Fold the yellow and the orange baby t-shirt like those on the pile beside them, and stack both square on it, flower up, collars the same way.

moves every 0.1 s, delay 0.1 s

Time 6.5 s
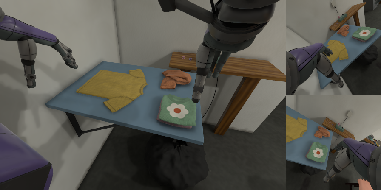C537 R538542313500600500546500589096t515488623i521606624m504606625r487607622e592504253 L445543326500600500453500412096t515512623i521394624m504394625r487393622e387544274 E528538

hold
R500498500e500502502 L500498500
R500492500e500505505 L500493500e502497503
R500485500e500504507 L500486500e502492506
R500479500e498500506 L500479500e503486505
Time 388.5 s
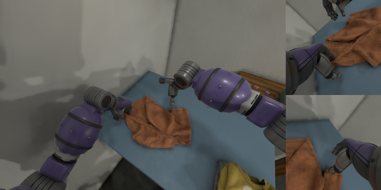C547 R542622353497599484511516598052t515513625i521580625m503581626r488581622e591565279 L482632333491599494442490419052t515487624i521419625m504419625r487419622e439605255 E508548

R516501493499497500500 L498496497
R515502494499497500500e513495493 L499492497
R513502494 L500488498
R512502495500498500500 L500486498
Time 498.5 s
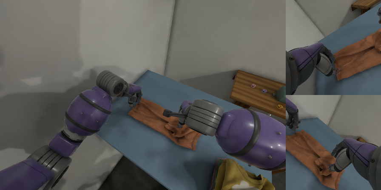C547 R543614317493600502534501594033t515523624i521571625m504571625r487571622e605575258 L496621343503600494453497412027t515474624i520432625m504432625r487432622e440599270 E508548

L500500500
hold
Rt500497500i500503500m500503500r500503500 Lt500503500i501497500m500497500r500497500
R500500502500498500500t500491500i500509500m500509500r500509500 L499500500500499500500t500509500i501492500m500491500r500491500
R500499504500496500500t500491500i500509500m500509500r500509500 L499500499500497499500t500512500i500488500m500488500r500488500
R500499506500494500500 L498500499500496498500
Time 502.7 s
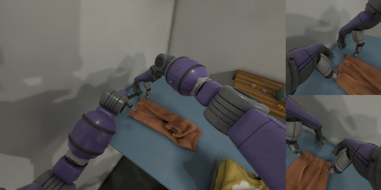C547 R503624362498599485419507558052t515514624i521580625m504581626r487581622e555562292 L490624344535593515547496412051t515486624i521420625m504420626r487419622e445606256 E508548

R500511500 L500509499
R500507500 L500506500
hold
hold
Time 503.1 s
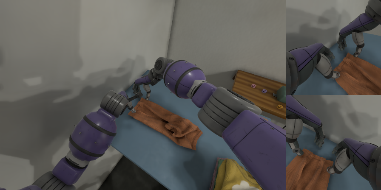C547 R503627362498599485418507557052t515514624i521580625m504581626r487581622e553563291 L490627344535593515547496412051t515486624i521420625m504420626r487419622e445606255 E508548

hold
R500502500e500497501 L500502500
R500505500e499497501 L500505500
R500508500e496498501 L500508499
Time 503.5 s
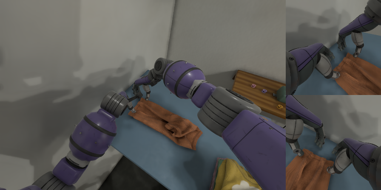C547 R503628362498599486418507557052t515514624i521580625m504581626r487581622e552562292 L490628344535593515547496412051t515486624i521420625m504420626r487419622e445606255 E508548

R499509499 L500510499
R499509499 L499510500
R499510499 L499510500
R499509499 L500508500
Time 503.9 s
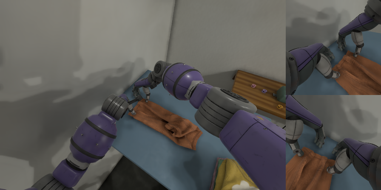C547 R502632362498599485418507557052t515514624i521580625m504581626r487581622e550563291 L490632344535593514547496412051t515486624i521420625m504420626r487419622e445606253 E508548

R499506499 L500506500
R500503500 L500504500
hold
hold
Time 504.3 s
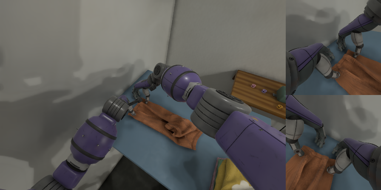C547 R502634362498599486418507557051t515514624i521580625m504580625r487581622e548563291 L490633344534593515547497412051t515486624i521420625m504420626r488420621e445607253 E508548

R501502500t500503500i500497500m500497500r500497500 L501502498t500496500i500503500m500503500r500502501
R502501499t500506500i500495500m500495500r500495500 Lt500494500i500505500m500505500r500505501
R503501498i500495500r500495500e508499501 L502503497t500494500m500505500r500505500
R503501498t500504500i500495500m500495500r500495500e508499501 L502503497t500495500i500505500m500505500
R503501498t500504500i500495500m500495500r500495500 L502503496t500496500i500505500m500505500r499505500
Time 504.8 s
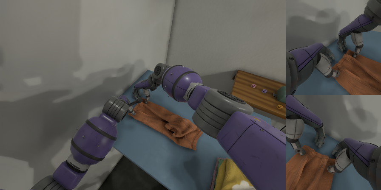C547 R503634361498599486418507557042t515518624i521575625m504576625r487576622e550563291 L490633343534593515547497412041t515481624i521424625m504425625r488422621e445607252 E508548

R502501498i500495500m500496500r500495500 L502503496t499496500m500505500
R503501498t500503500i500495500m500496500r500495500 L502503496t499496500i500504500m500505500r499505500
Rt500504500i500495500m500496500r500495500 L502503497t500496500i500504500m500505500r500505500
R502501499i500495500m500496500r500495500 L502503497t500496500i500504500m500506500
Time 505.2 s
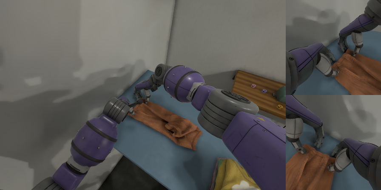C547 R503634361498599486418507557034t515522624i521570625m504571625r487570622e552564291 L491633342534593515547497412032t515477624i521429625m504430626r488424621e445607252 E508548

R502501499t500504500i500495500m500496500r500495500 L502503496t500496500i500504500m500506500r500505500
R503501498t500504500i500495500m500496501r500495500 L502503496t500496500i500504500m500506500
R503500498t500504500i500495500m500496501r500495500 L502503496t500496500i500504500m500506500r499504500
R503501499t500504500i500495500m500496501r500495500 L502503497t500496500i500504500m500506500r499504500
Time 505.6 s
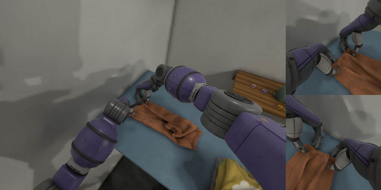C547 R504634360498599486418507557023t515526624i521563625m504566625r487563622e555564291 L491633341534593515547497412020t515472625i521435625m504438626r488428621e445607251 E508548

R502501499t499504500i500495500m500495500r500495500 L502503497t500496500i500504500m500506500r499504500
R502501498t499504500i500495500m500495500r500495500 L502503496t500495500i500504500m500506500r500504500
R503501498t500505500i500494500m500495500r500495500 Lt500495500i500505500m500506500r500504500
R503501499t500505500i500494500m500495500r500495500 L501503496t500495500i500505500m500506499r500504500
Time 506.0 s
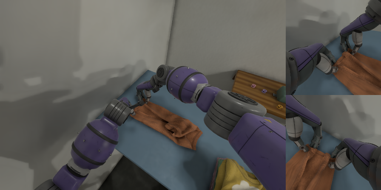C547 R505634359498599485418507557013t515530624i521558626m504560625r487557622e557565290 L492633340534593515547497412009t515467625i521439625m504445626r488430621e446607250 E508548

R502501499t500505500i500494500m500495500r500495500 L501503497t500495500i500505500m500506499r500504500
R501501499t500505500i500493499m500495500r500495500 L501503497t500495500i500505500m500506500r500504501
Rt500506500i500493498m500494500r500495500 Lt500495500i500505500m500504500
Rt500507499m500494499r500495500 Lt499494500i500505500r500504500
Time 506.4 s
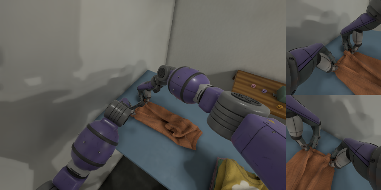C547 R506634359498599485418507557004t515534625i521552626m504555626r487551622e558565290 L492633340534593515547497412000t516462625i521445626m503451626r488434621e446608250 E508548

Rt500503499m500493499 Lt499492499i500506499r499505500
Rm500493499 Lt499491499i500507499r499505500
Rt501520493i498490496m500494497 Lt500487495i500508497m501505497r500508500
Rt504536484i497482491m501491494 Lt503470486i498518492m502510494r500512500
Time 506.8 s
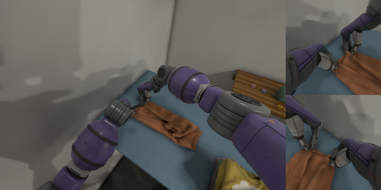C547 R506634359498599485418507557002t515534625i522550626m504551627r487547622e558565290 L492633340534593515547497412000t515461626i521447627m503451627r487439621e446608250 E508548

R501501500t506547473i497474486m501488491 L501502499t505453475i497528486m502514492r500513500
R502498499t506545474 L502499498t506449471i495528485m501514491
R502495498501500501500 L503496498500500500500i493526486
R503491498m497486492 L503492498t506452473
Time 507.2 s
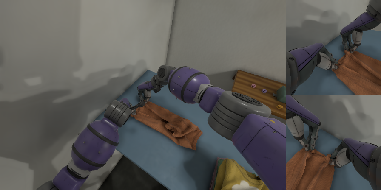C547 R506633358498599485418507557000t516538625i521551626m509553626r487547622e561565290 L493633339535593515547497412000t515459626i522448626m504452626r487452621e446608249 E508548

R504489498501500501500 L504489497501500500500t505460480i497524488m502512493e499499503
R504488498501500502500 L504488497501500501500t504468486i497520491m501509495e496498505
R504488497501500502500i497472485 L503488497501500501500t503474490i498517493m502507496e496498506
R504487497501500502500 L504488498e499499505
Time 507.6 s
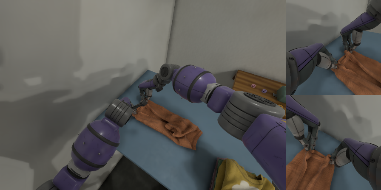C547 R508629357496599487418504557000t515539624i521552626m503550625r487547622e567564289 L494629338534593516547498412000t515459626i522447626m502452626r488453621e445607251 E508548

R504489497m502488493 L504490498501500500500e500499503
R503491498500500501500 L503491498e498498504
R502494499 L502493498e496498505
R501498499500500501500
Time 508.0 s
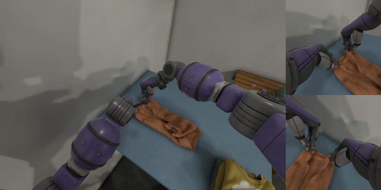C547 R509625357495599488418502557000t515539624i521552626m503550625r487547622e571563289 L495625337534593517547500412000t516459626i524447626m505451626r488453621e445607252 E508548

R500499500
hold
hold
R500500500 L500500500
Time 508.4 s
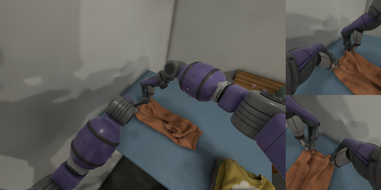C547 R509624356494599488418502557000t515539624i521552626m503550625r487547622e572563289 L496624337534593517547499412000t516459626i524447626m505451626r488453621e444606253 E508548

R502497498 L502497499
R504493497 L504493497501500501500
R506490496501500500500 L506490496
R508489496 L507489495500501501500
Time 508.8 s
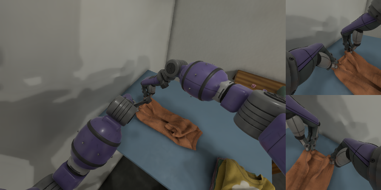C547 R511622355494599489418501557000t515539624i521552626m503550625r487547622e575562288 L497621336533593518547501412000t516459626i524447626m505451626r488453621e446607253 E508548

R508488495501500501500 L508489495
R509488495e516493497 L508489494
R510487494500500501500 L509487493500501501500e500497509
R511487493500500501500 L510487493e495495514
